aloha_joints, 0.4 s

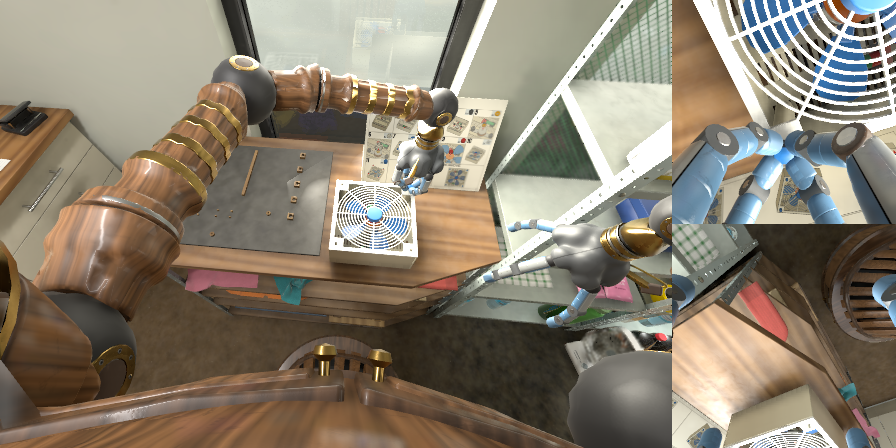R joints -69 -55 90 144 73 -109 -74, 366 -420 213, 9 15 -99, -25 96 12, 195, tips 0 -110 179, 109 0 179, 0 109 179, -109 0 179. L joints 1 83 -103 77 86 -75 11, 660 -174 119, 0 0 -100, -41 91 0, 11, tips 0 15 177, 15 0 177, 0 -16 177, -16 0 177. Torso joints 413. Base. Head 6 60. Camera 102 3 820, 49 5 -87, 10 -100 0
[0.020, 1.453, -1.801, 1.339, 1.504, -1.315, 0.188, 0.06, 0.000, 0.015, 0.177, 0.015, 0.000, 0.177, 0.000, -0.016, 0.177, -0.016, 0.000, 0.177, -1.212, -0.963, 1.573, 2.515, 1.276, -1.903, -1.299, 1.00, 0.000, -0.110, 0.179, 0.109, 0.000, 0.179, 0.000, 0.109, 0.179, -0.109, 0.000, 0.179, 0.413, 0.000, 0.000, 0.000, 0.098, 1.050]

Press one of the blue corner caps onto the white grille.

[0.013, 1.435, -1.811, 1.320, 1.492, -1.298, 0.181, 0.00, 0.000, -0.003, 0.165, -0.012, 0.000, 0.160, 0.000, 0.011, 0.159, 0.010, 0.001, 0.161, -1.214, -0.964, 1.574, 2.511, 1.276, -1.903, -1.299, 1.00, 0.000, -0.110, 0.179, 0.109, 0.000, 0.179, 0.000, 0.109, 0.179, -0.109, 0.000, 0.179, 0.413, 0.000, 0.000, 0.000, 0.096, 1.050]
